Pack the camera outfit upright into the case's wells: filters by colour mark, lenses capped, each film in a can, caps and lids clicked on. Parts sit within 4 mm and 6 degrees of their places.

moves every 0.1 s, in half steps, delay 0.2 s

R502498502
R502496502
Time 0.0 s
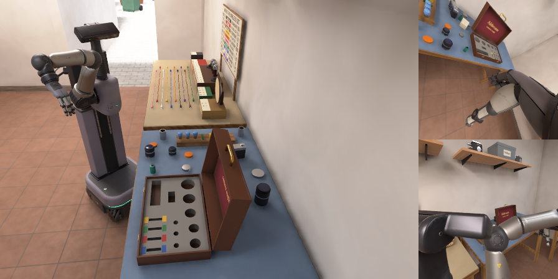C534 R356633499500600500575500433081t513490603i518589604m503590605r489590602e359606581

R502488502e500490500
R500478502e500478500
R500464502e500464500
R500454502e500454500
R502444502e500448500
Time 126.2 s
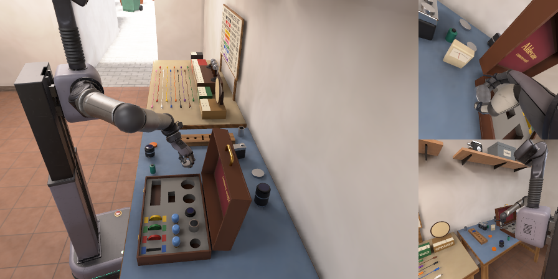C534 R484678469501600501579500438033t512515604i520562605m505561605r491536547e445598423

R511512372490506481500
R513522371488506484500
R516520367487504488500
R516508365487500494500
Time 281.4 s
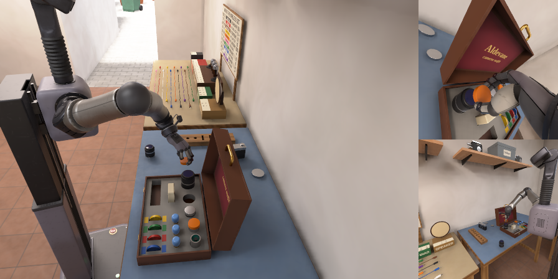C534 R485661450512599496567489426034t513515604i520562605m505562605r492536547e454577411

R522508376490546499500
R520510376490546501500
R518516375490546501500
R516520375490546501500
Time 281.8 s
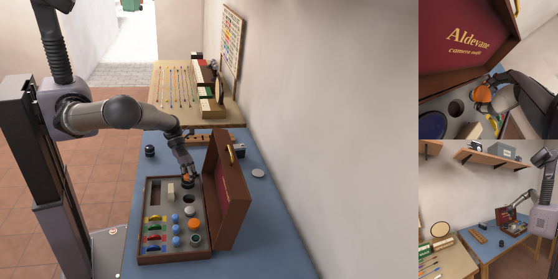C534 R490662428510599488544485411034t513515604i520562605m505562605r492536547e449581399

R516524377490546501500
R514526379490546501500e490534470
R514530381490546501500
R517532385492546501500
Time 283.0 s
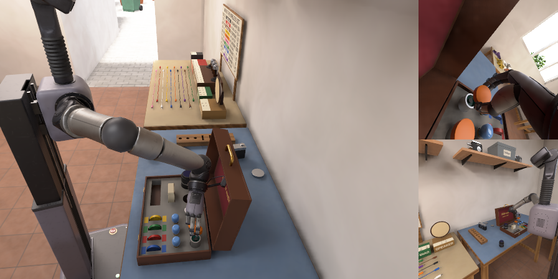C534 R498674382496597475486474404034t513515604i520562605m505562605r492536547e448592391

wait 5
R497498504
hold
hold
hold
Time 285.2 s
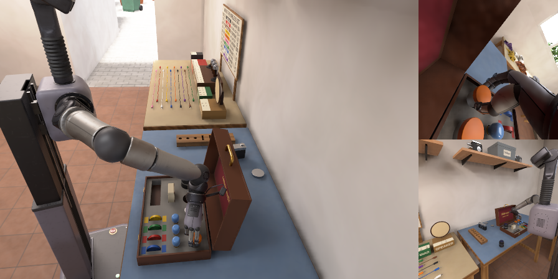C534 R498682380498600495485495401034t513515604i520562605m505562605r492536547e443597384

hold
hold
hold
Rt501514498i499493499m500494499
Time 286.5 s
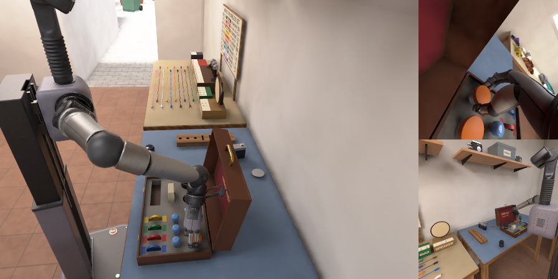C534 R498683381500600502485502401043t512511605i520566605m505567605r492536548e441598382

R499474504t500505500i500496500m500496500r500499505
R497474504t500513500i500488500m500488500
R498482502i500488500m500488500
Rt500509500i500491500
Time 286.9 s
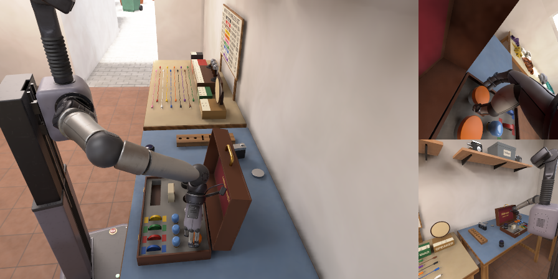C534 R498681381500600502485502401042t512512605i520567605m505566605r492534554e440598382

Rt501506498i499497499m500497499
Rt500502500i500497500m500497500
Rt500504499i500497500m500498500
Rt501510497i499494498m500495498r500500498
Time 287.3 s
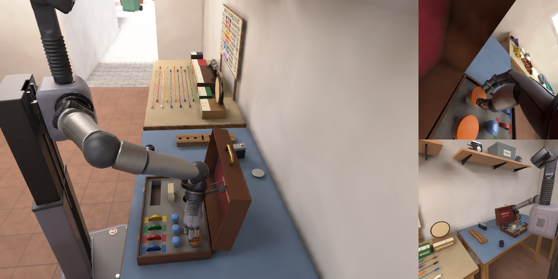C534 R498679381500600502485502401017t513525605i520554605m505555605r492534555e439598381

R498500502t500502500i500499500m500499500r500501500
Rt500506498i499497499m500496499r500500499
R498502502t500498501i500501501m500500501r500500501
R500510502t500496502i500502501m500501501
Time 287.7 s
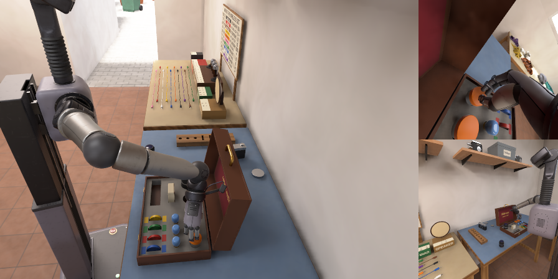C534 R498679381500600502485502401006t513531603i519550604m505551604r492534554e439598381

R500520502t500495502i501502501
R500522502
R498520502
Ri500501500
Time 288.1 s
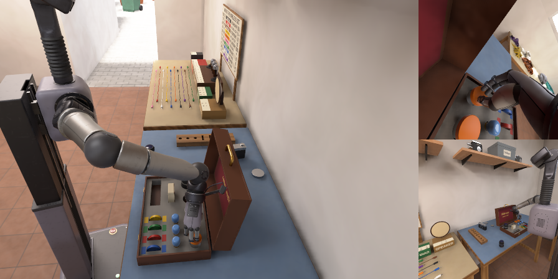C534 R498680381500600502485502401010t513528605i519551605m505551605r492534555e440598382

Rt499495500i500505500m500505500
R498504502t499492500i500508501m500508501
R498492502m500508501
R498488502t500482500i501516500m500516500
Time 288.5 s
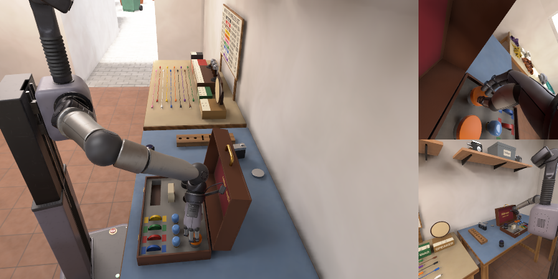C534 R498681381501600502485502401011t513528604i520551605m505551604r492534555e441598382

Rt500481500i500522499m500521499
Rt500488500i500514499m500512500
Rt500496500i500504500m500503500
Ri500497501m500497501
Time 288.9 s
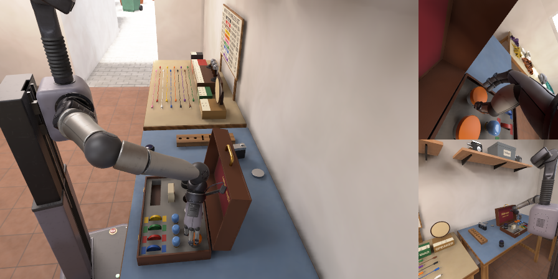C534 R498680381500600502485502401043t512512604i520567605m505568605r492534555e440598381

R500500500
R498514500
R498526502
R498524502
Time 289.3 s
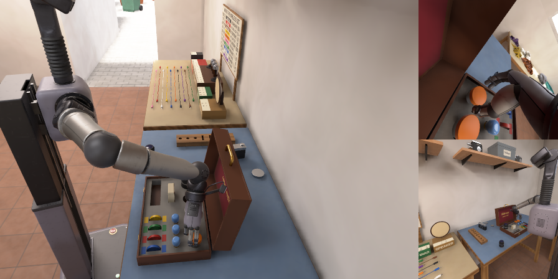C534 R498680381500600502485502401050t512508604i520571605m505571605r492534555e440598381

hold
hold
Rt500505500i500496500m500495500
hold
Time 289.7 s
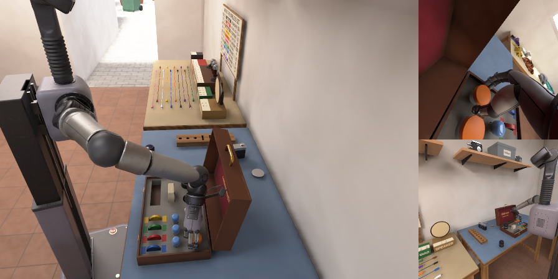C534 R498683381500600502485502401050t512508604i520570606m505570606r492534555e441598383

Rt500505500i500496500m500494500
Rt500504500i500495500m500494500
Rt500504500i500495500m500494500
Rt500499500i500494499m500499499
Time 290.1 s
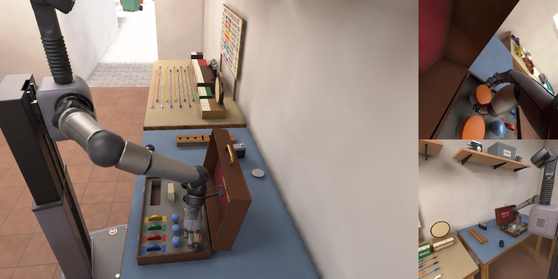C534 R498683381500600502485502401041t512512604i520566606m505565606r492534555e441598382

Rt500501500i500499500m500498499
Rt501509499i500497499m500496498r500500499
Rt501517497i499494499m500492498r500500497
Rt502520496i499491499m500491498
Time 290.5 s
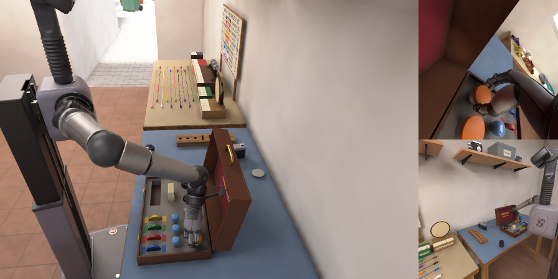C534 R498683381500600502485502401038t512512604i520562605m505563605r492534555e441598382

Ri499491498
R500490502t501519496i499490498m500490497r500500498
R500482502r500500498
R500472502r500500498
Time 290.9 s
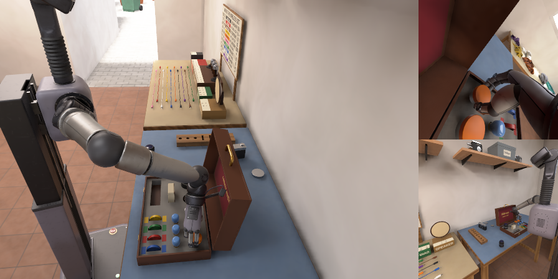C534 R498683381500600502485502401034t513515604i520562605m505562605r492534553e441598382

R498468502
R498476502r500500498
hold
hold
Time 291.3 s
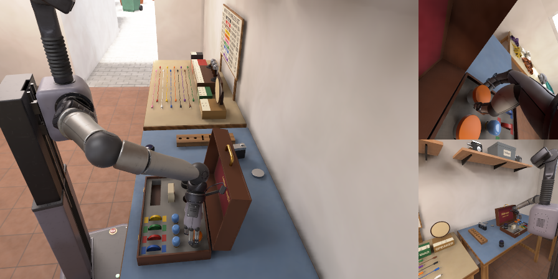C534 R498680381500600502485502401034t513515604i520562605m506561605r492534550e440598381

Rm499491498r500501498
hold
hold
R500510502
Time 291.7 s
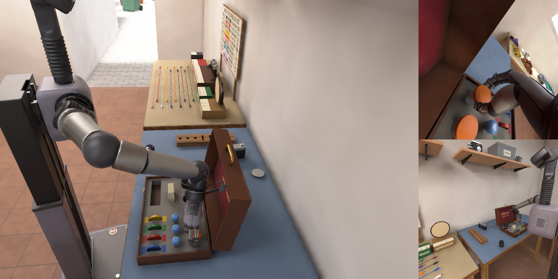C534 R498678381500600502485502401034t512515604i520562605m505561605r492534548e439597381

R500524500r500501499
R500528500
R498524502
R498512502
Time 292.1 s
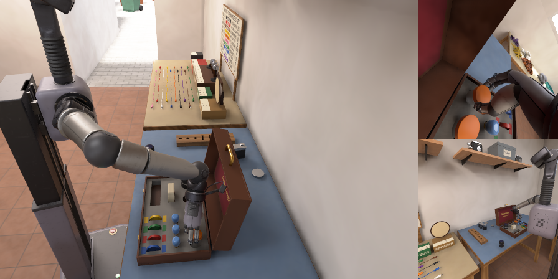C534 R498680381500600502485502401034t512515604i520562605m505561605r492535547e440598382

Rt501515497i499493499m500493498
Rt500505500i500498500m500498500
Rt500499500i500501500m500501500
Rt500498500i500502500m500502500
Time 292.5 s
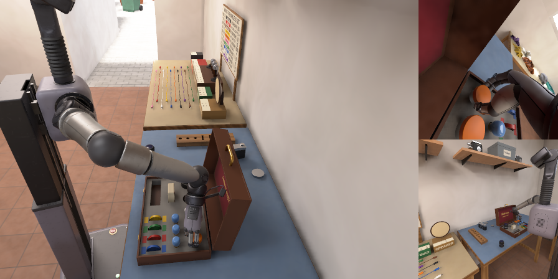C534 R498683381500600502485502401035t512515604i520562605m505561605r492536546e441598383

Rt500497500i500503500m500503500
Rt500496500i500504500m500504500
Rt500495500i500506500m500507500r500499504
Rt500497500m500505500r500499505
Rr500500505
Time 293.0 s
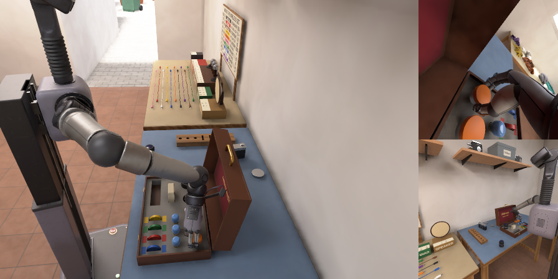C534 R498684381500600502485502401042t512511604i520566606m505565606r492536546e441598383

Rr500499505
Rr500499504
hold
hold
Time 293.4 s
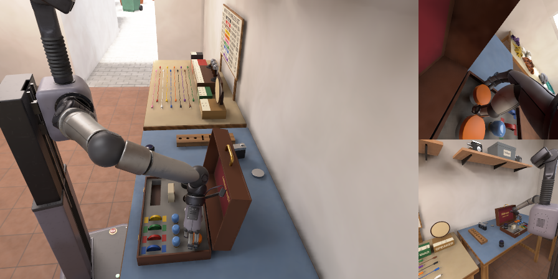C534 R498684381500600502485502401049t512508604i520570606m505570606r492535552e441598383

Rr500500501
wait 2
R500490502
R500480502
R498470502
R495464507t500496500i500504500m500505500
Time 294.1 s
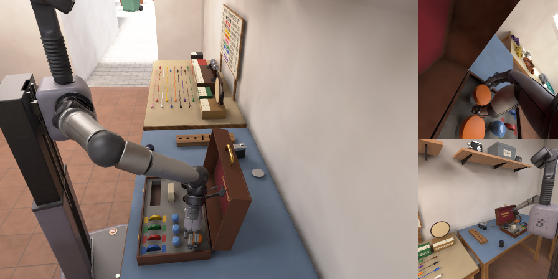C534 R498683381500600502485502401050t512508604i520570606m505570606r492534556e441598383

R478462531t500495500i500506500m500506500
R462462562496502497500e482504485
R448466590494504497500
R443470608492506497500
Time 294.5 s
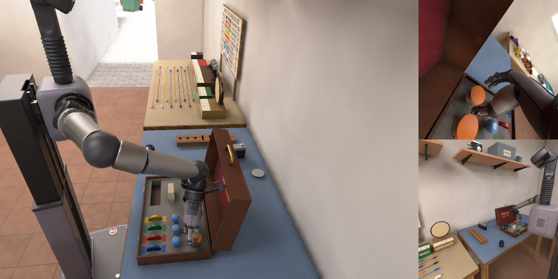C534 R497678382500600502485502401056t512505605i520574606m505574606r492534556e439597380

R442476615492506497500
R442480619494506497500
R442482621494508497500
R440484619496508499500
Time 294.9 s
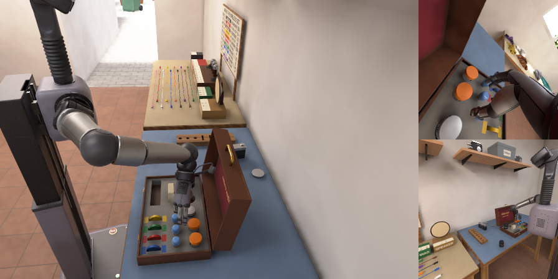C534 R488673399502600498482499402060t512503604i520576606m505576606r492534556e439595381

R440486619496508499500
R438488619498508500500
R438492621498508500500
R436494621498508500500
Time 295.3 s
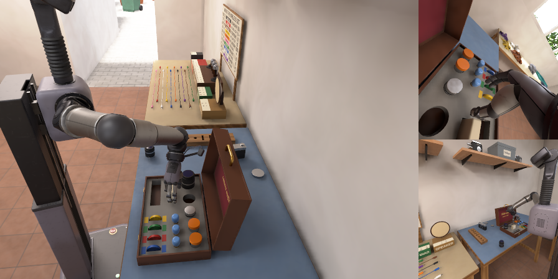C534 R478670419504600495478496403060t512503604i520576606m505576606r492534556e447588391

R438498621500508500500
R438500621500508502500
R438504621502508502500e539506602
R438506621504508503500
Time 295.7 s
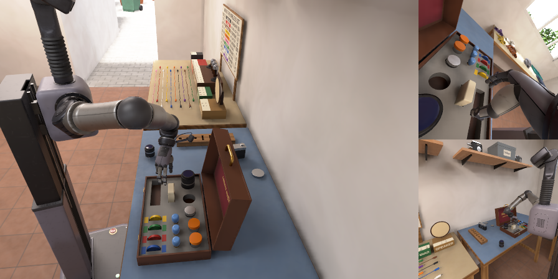C534 R468668439505600493474494404060t512503604i520576606m505576606r492534556e456584408

R440508621504508503500
R442510621504508503500
R443512624506506503500
R445514624506506503500
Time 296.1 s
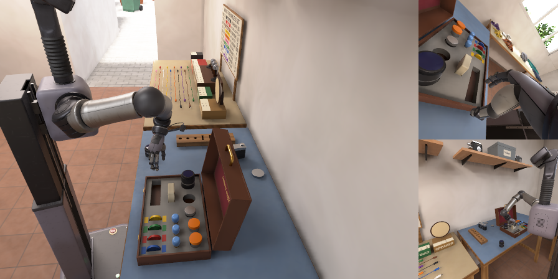C534 R457669459504600493470495405060t512503604i520576606m505576606r492534556e462585426

R447514624505506505500
R448516622505506505500
R450516622508506503500
R452518619508508503500
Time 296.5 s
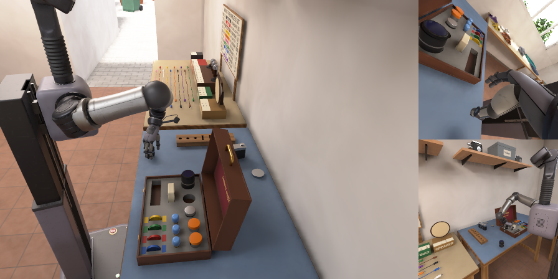C534 R448671480503600495466496406060t512503604i520576606m505576606r492534556e463589445

R458516607508508503500
R464516588506508503500
R477510555
hold
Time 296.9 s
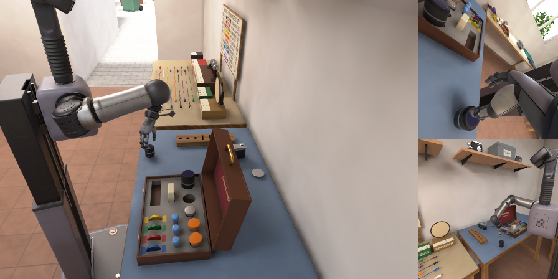C534 R440674500500600498462498407060t512503604i520576606m505576606r492534556e460595462

hold
hold
hold
hold
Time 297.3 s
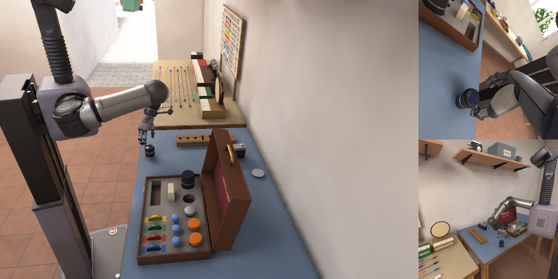C534 R437676508500600500460499408060t512503604i520576606m505576606r492534556e457597468

R500500500
R500500498
hold
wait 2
R500520500t500501500
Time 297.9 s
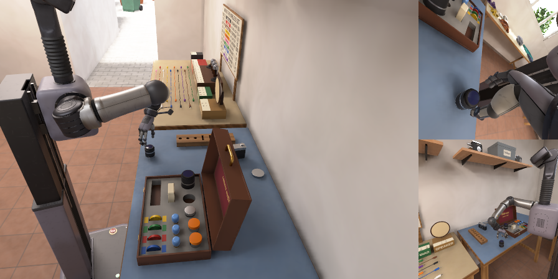C534 R437676507500600500460500408060t512503604i520576606m505576606r492534556e458597468

R500542498t501506500i500498500m500497499r500500499
R500560498t500501500m500499500r500499500
R498562500t501506500i500497500m500497500r500500499
R500548500t500503500m500497500r500500501
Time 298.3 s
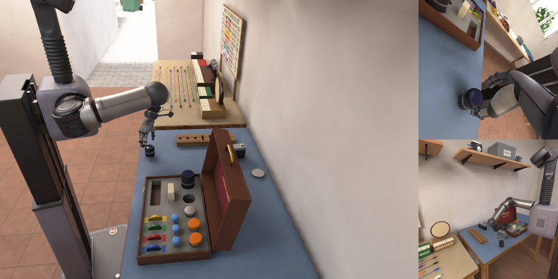C534 R437680507500600500460500408056t512506604i520575606m505574605r492534555e458599468

R498532500t500504500i500496500m500495500
R498516500t500504500i500496500m500495500
Rt500504500i500496500m500495500
Rt500499500i500495500m500495500
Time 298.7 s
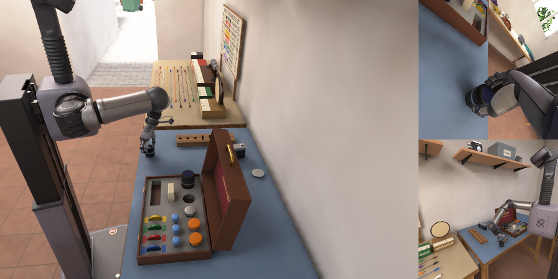C534 R438688507500600500460500408049t513509605i520571606m505570605r492534556e457605470

Ri500495500m500495500
Ri500495500m501500500
Ri500495500
Ri500497500
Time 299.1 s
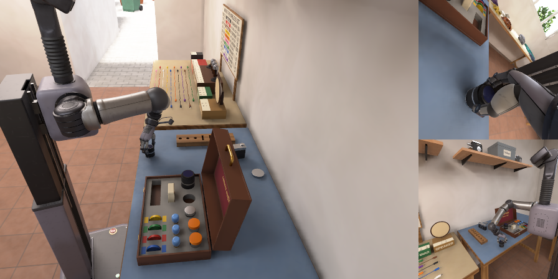C534 R437689507500600500460500408044t513509605i520566606m505566606r492534556e457605470

Rt500508499i500496499m500495499r500500499
Rt501517498i499493499m499491498r500500497
Rt501522497i499490498m499489497
Rt501520497r500500497
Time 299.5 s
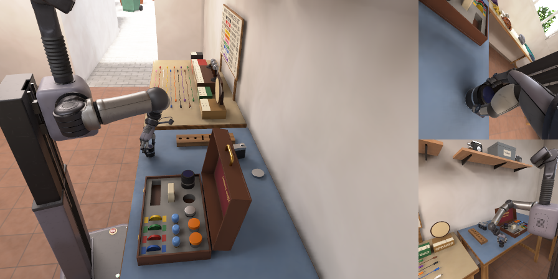C534 R437689507500600500460500408042t513510604i520564605m506565605r492534555e457605470

Rt501518497r500500498
Rt501515498i499492499m500492499r500500498
Rr500500498
Rr500500498
Rm500492498r500500498
R500492500
R500482500t500515498r500501498
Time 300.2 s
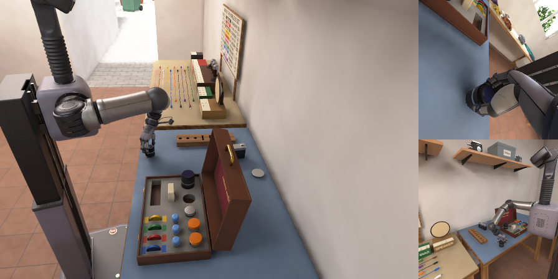C534 R437689507500600500460500408040t513511605i520563606m505564606r492534550e457605470

R500472500
R501462496500498500500
R515446476500488500500
R535434452502478500500t501517497i499491498m500491497r500501499
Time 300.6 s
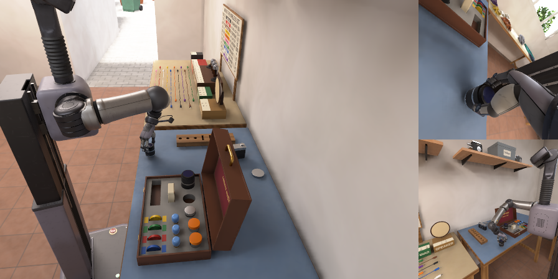C534 R438686507500600500460500408040t513511605i520563606m505564606r492535548e457604470

R556430427502468502500t501519497i499490498m500490497
R570436410501460504500t501521496i499489498m500489497
R578442401499456504500
R578446399498454502500
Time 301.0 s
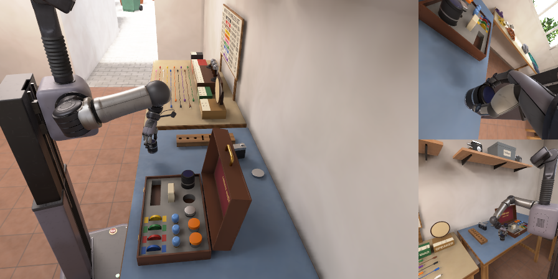C534 R444675498499600501473501404040t512511605i520563605m505564605r492536547e460595462

R574446399496456501500
R570446396496458499500
R566446394496462499500
R565446392494464499500e481470383
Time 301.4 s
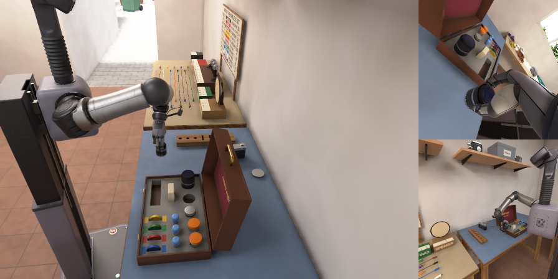C534 R458666481497600500500500400040t512511604i520563605m506564605r492536547e462586445

R563452387494464497500
R564460385492464497500
R562474383493464495500
R562488383491462495500
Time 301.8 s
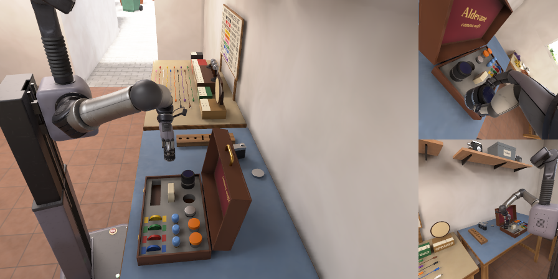C534 R470658462498600497522498402040t512511604i520563605m506564605r492536547e459580424

R562510385491462493500
R561530389491462493500
R557558403491464493500
R551580422491466493500
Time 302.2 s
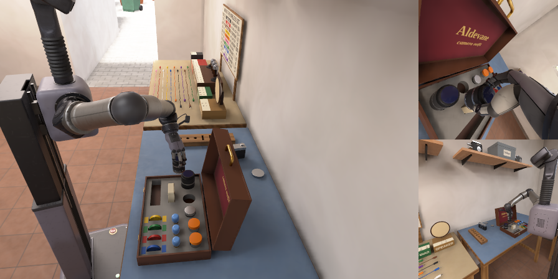C534 R481657441502600493543493410040t512511604i520563605m506564605r492536547e452580404

R534588460493476493500
R517582496495486495500
R504554513
R500526512e516512516
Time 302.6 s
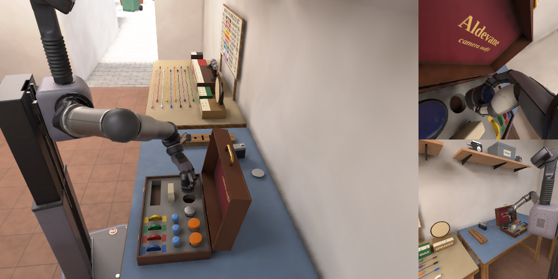C534 R489670429507599490558487420040t512511604i520563605m506564605r492536547e449587394

Re502510498
Rt503521496
hold
hold
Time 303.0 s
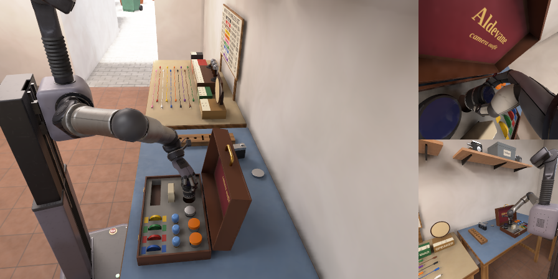C534 R490675431508599489559486421040t512511604i520563605m506564605r492536547e452590398

hold
R498498502
hold
hold
R500514502
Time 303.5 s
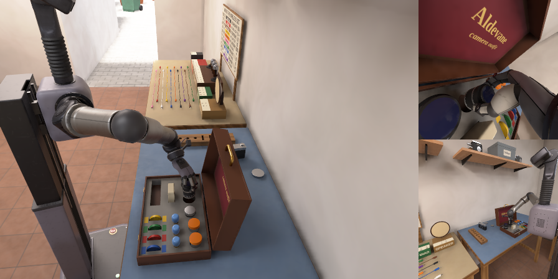C534 R490675431508599489559486421040t514511605i520563606m506564605r492536547e452590397

R500526502498500502500t500521496
R500528502
R499518504
R497508508
R493502509
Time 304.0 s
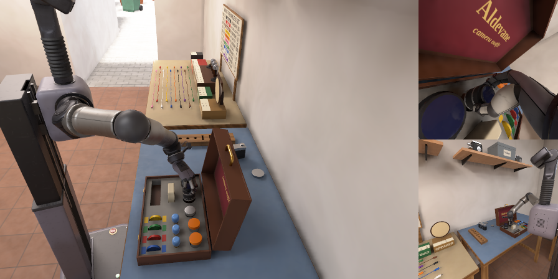C534 R490679430507599488559486421040t513511604i520563606m506564605r492536547e454591399

R495502505504500503500
R498506500509500507500
R503516494515500510500
R505524491517500512500
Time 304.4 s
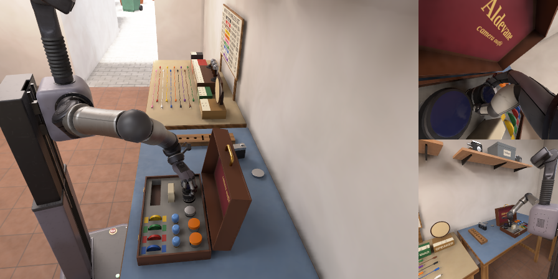C534 R489680431507599488559486421040t513511604i520563606m506564605r492536547e455592401

R505526493513500510500
R503524496509500507500
R500516498
hold
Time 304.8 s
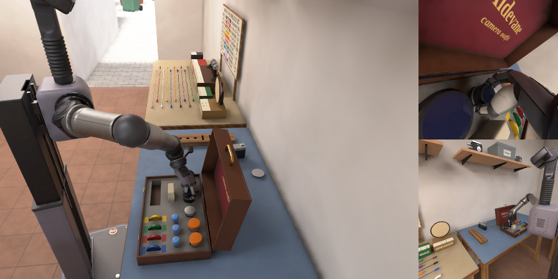C534 R490684430500600497560497420040t513511604i520563606m506564605r492536547e453594397

hold
hold
hold
hold
